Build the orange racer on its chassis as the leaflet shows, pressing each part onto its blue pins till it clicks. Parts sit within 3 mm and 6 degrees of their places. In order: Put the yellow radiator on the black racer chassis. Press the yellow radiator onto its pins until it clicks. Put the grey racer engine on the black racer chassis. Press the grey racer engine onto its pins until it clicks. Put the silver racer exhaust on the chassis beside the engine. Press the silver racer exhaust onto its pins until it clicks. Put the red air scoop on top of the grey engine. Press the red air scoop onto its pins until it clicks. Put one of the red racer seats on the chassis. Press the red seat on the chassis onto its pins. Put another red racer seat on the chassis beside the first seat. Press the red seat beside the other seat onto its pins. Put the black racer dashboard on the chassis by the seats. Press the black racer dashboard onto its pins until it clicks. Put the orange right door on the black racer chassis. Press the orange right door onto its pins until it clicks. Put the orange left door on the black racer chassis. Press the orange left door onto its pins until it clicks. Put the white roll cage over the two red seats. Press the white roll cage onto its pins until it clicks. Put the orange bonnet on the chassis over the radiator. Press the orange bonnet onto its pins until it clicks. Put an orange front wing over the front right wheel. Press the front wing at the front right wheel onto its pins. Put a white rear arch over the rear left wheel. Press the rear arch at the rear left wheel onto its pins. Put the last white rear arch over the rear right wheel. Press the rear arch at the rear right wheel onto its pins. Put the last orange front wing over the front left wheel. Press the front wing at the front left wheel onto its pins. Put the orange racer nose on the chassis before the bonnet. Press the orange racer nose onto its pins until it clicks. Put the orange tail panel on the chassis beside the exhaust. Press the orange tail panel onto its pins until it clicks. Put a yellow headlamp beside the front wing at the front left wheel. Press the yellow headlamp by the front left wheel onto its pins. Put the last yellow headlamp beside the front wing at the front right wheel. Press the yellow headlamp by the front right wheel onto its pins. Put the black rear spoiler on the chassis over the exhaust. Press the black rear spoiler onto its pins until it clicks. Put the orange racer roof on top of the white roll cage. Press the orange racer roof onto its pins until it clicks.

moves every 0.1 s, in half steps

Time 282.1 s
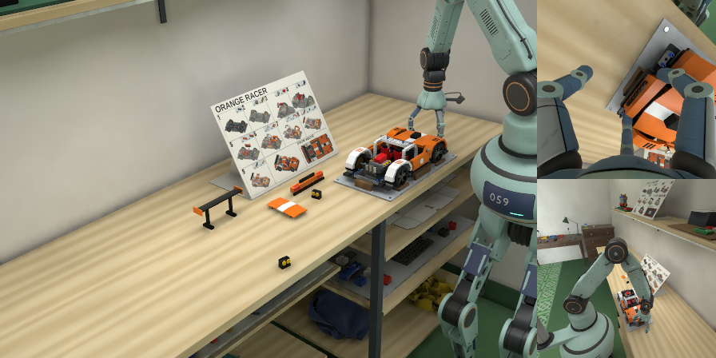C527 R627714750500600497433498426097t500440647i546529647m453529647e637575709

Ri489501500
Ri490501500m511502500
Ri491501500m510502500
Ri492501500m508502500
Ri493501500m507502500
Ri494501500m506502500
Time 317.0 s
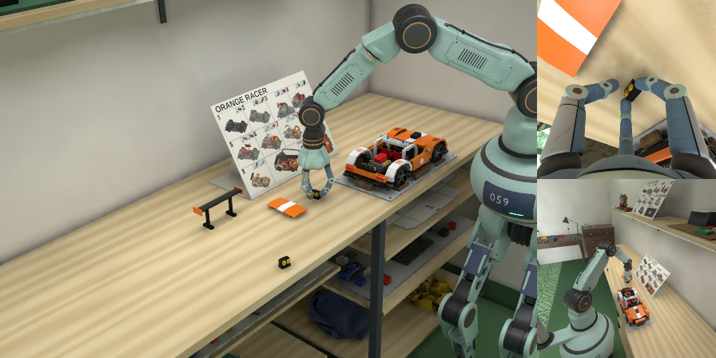C527 R525723668500600500557500582027t500480645i520510646m480509646e591603659

R500498500t500497502i499502501m500502501
R500480500m500505502
R500462500i500505502
R500458500i499504501m501504501
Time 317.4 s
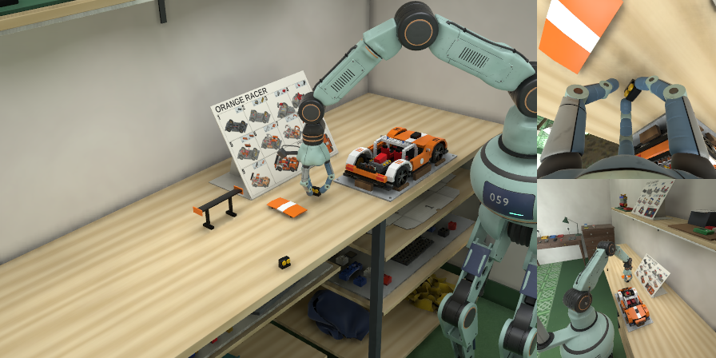C527 R525719668500600500557500583030t500478647i521511647m479512647e592600659

R500462500t500499500m502502500
R500478500i498501500
R500492500m502500499
Ri497499499m502499499
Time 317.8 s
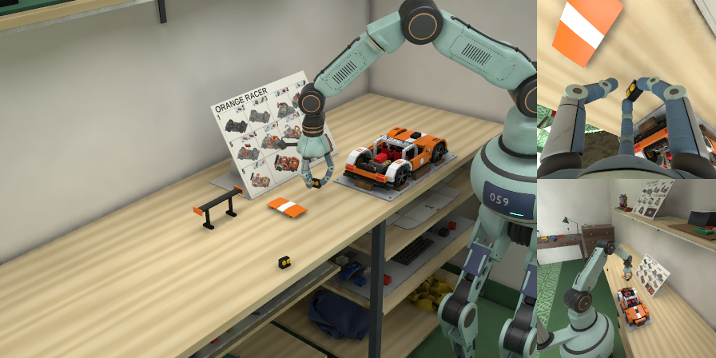C527 R525714668500600500556500583032t500477647i521513648m479514648e594597659

hold
Ri497498498m503499499
Ri497498498m503498499
hold
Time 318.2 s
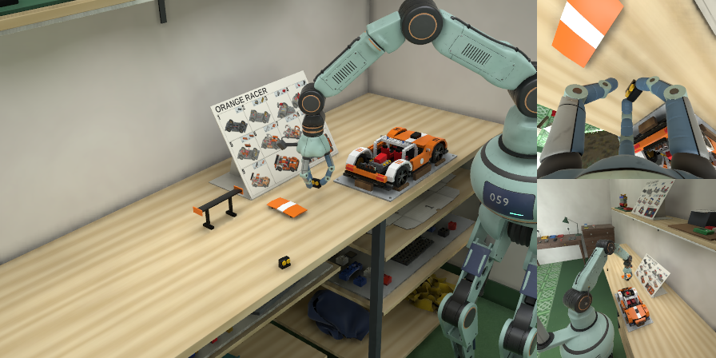C527 R525714668500600500557500583031t500477647i520512647m479513647e594597659

R506496508500494500500i497499499
R521488522500482500500
R537480539499468498500m504499498
R550472553497454497500i496499499
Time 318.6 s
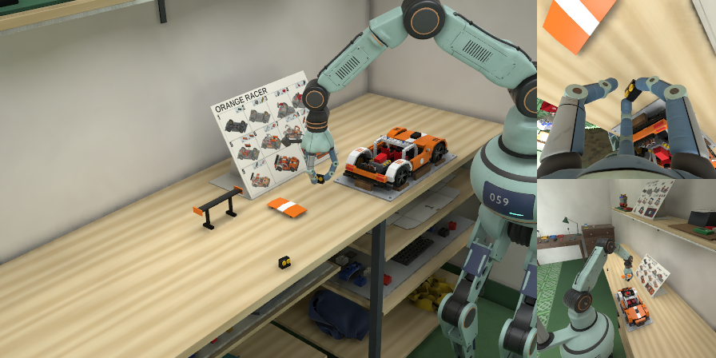C527 R530711673501600500545500589031t500477647i520512647m479512647e597594661

R558468559497446497500m504499498
R562466562497444495500
R561466564497444495500m504499499
R561466564497444497500
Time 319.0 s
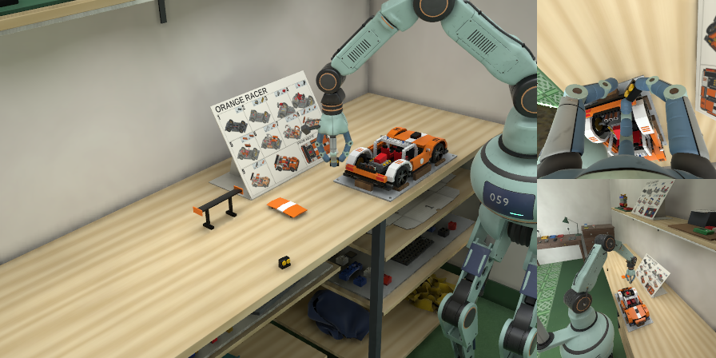C527 R543704686503600498505502600030t500477647i520511647m480511646e604584668

R561466564497444497500
R561464564495444496500m505499499
R559466564495442496500i495499499
R561470564495442496500
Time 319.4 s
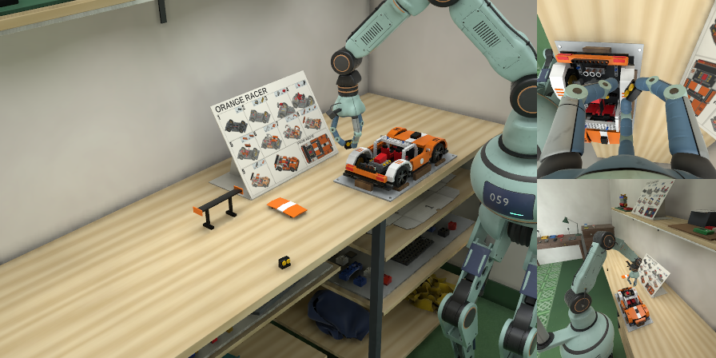C527 R557696701505600496463506593030t500477647i520511647m480511647e613577673

R561474564495444496500
R561476564495444496500i495499498
R563480565494442498500
R563484567492440498500
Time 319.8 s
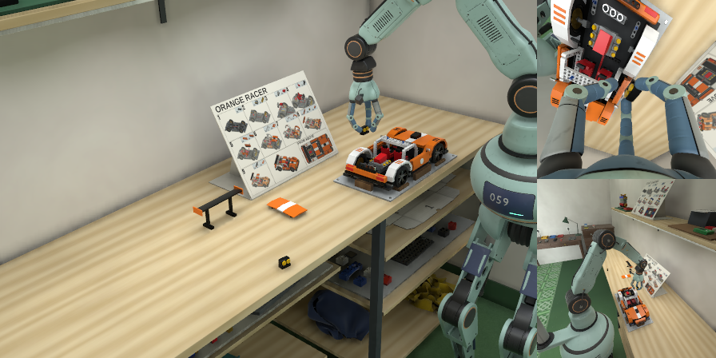C527 R570691715508599494427510568030t500477647i520511647m480511647e620573679

R563490565492442498500i495499498
R561496564492442498500m506500498
R561498566492442500500
R563500567492442500500
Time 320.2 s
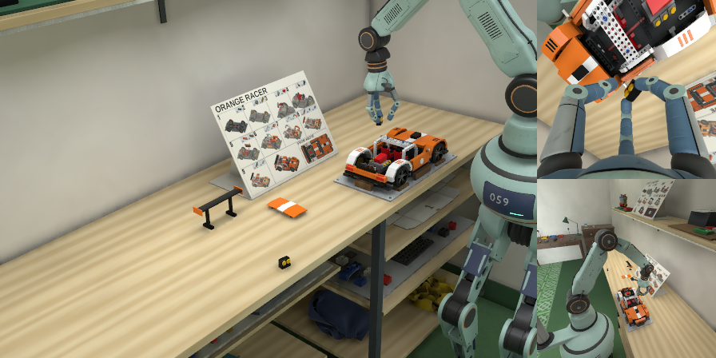C527 R584689729511599492405513530030t500477647i520511647m480511647e624571686

R563502567492442500500
R561502564492442500500
R561500564490442499500i494500498
R563500567490442499500m506499498
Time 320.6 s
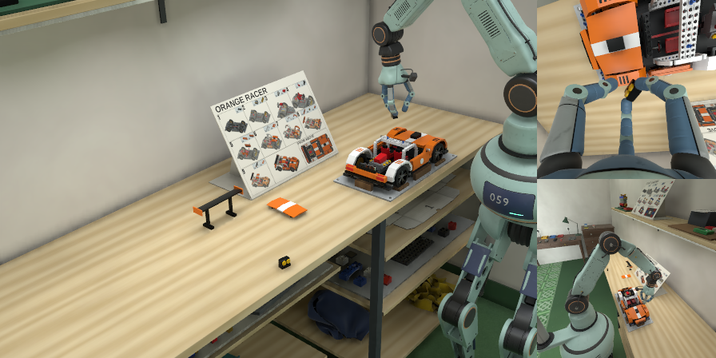C527 R597689742514599491401513491030t500477647i520511647m480511647e628572695

R559508564489442501500
R553522556489442501500
R540538544489444501500
R527554530491450502500
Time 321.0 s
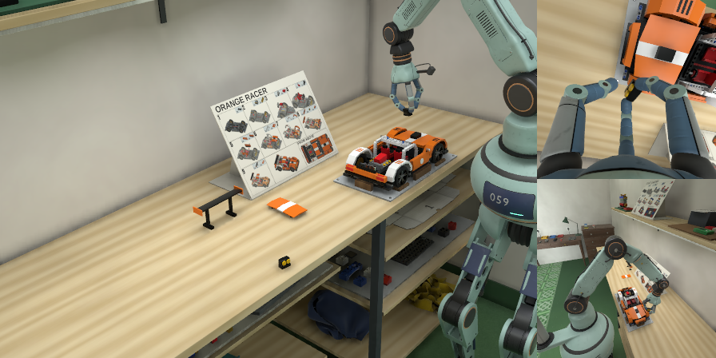C527 R609693755517598489415509449030t500477647i520511646m480511647e630576705

R516560517491460502500
R506554508494470500500
R501538502498482501500i493500499
R500516500
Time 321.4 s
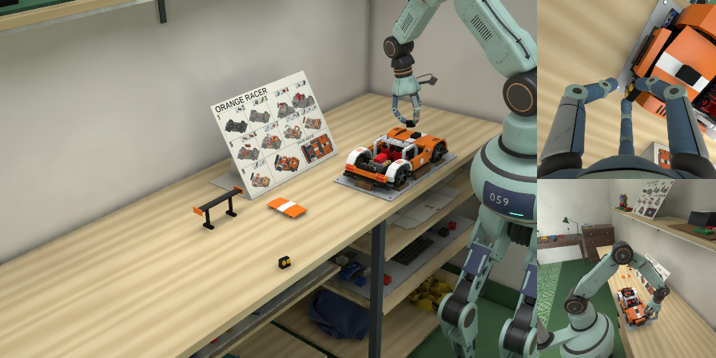C527 R612705759519597488432504427030t500477647i520511646m480511647e628582711

R501502498500498500500
Ri493499498
hold
R499502502
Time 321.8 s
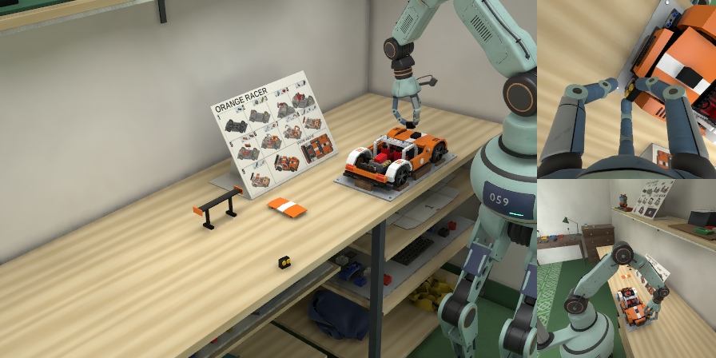C527 R612706759519597488433504425030t500477647i520512647m480511647e627582711

R495512503498500501500i493499497
R493522504495498503500
R495526503
R499524502499498502500m507499498
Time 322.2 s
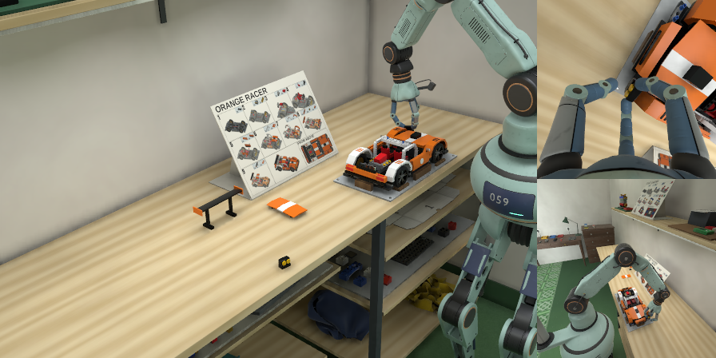C527 R611710759518597486434502425030t500477647i520512647m480511647e626585714

R500518500
R501512498
Ri493499497m507499497
R500502500
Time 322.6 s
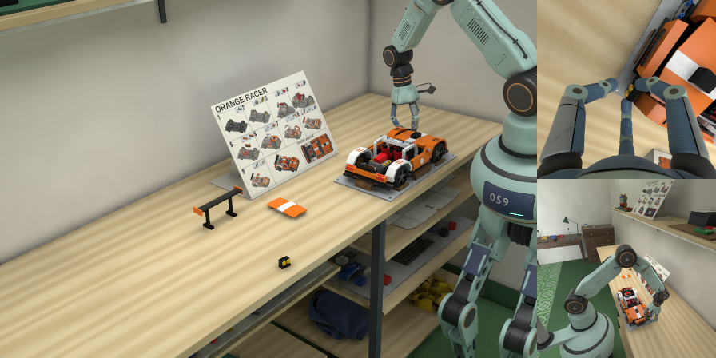C527 R611713759518597486435501424030t500477647i520512646m480511647e625586715

hold
Ri493498498
Rt500495500i498501498m503502498
Ri499502498m502503498
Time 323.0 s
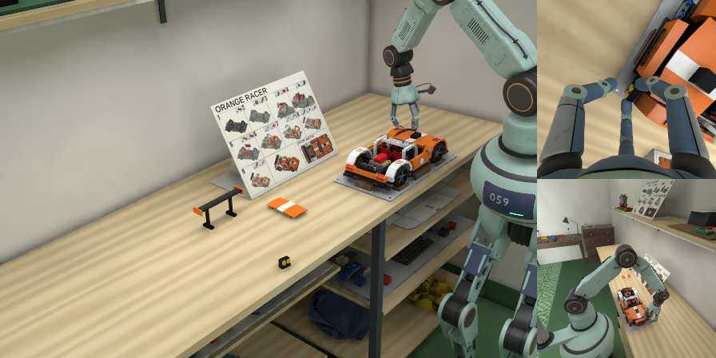C527 R611713759518597486435501424032t500475647i520512646m480512646e625587715

Ri499502499m501503499
Ri500502499m500502499
Ri500501500m500501500
R499500502i501501500m500501500
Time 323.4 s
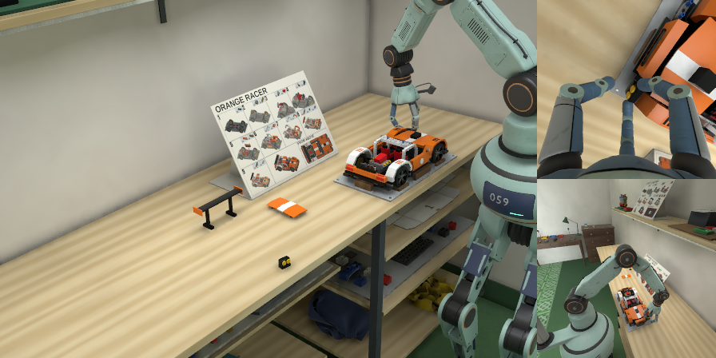C527 R611713759518597486435501424037t500472647i521514645m479515645e625587715

Rm499500501
R499498504i501500501
Ri502500501m498499501
Rm498499501
